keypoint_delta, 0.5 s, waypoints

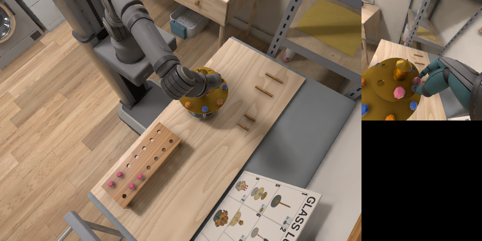R 41 592 354, -8 97 25, 95 0 30, 12, tips 13 22 104, 13 55 105, 6 38 53. Base. Camera 804, -8 92 38, 100 8 0

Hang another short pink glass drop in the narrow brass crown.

R470479462494500499508499503t500496500i500506500m500499506 B500500500
